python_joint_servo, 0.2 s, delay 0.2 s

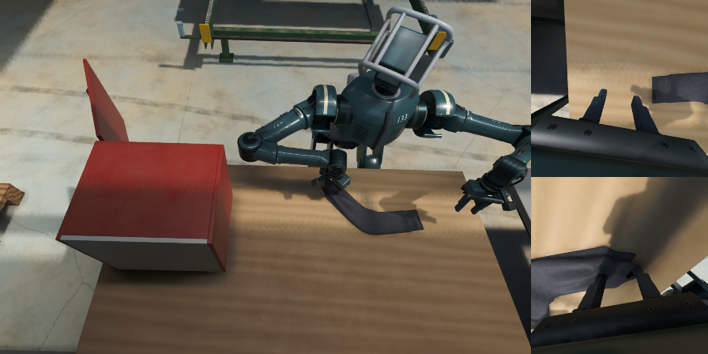R joints 89 55 -85 139 -83 84 -50, 282 -144 838, -6 16 -99, -72 -69 -7, 52. L joints 100 70 -78 121 96 -98 44, 402 288 940, 20 -3 -98, -13 -99 1, 44. Torso joints 252. Base. Camera 821 -413 1819, -50 0 -87, -4 100 2
right.servo_j([1.555, 0.967, -1.485, 2.429, -1.445, 1.473, -0.872])
right.gripper.move(0.052)
left.servo_j([1.752, 1.217, -1.367, 2.106, 1.678, -1.706, 0.768])
left.gripper.move(0.044)
torso.move(0.252)
base.move(0.000, 0.000, 0.000)

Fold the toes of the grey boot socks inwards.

right.servo_j([1.546, 0.966, -1.492, 2.429, -1.459, 1.468, -0.873])
left.servo_j([1.752, 1.216, -1.367, 2.105, 1.678, -1.706, 0.767])
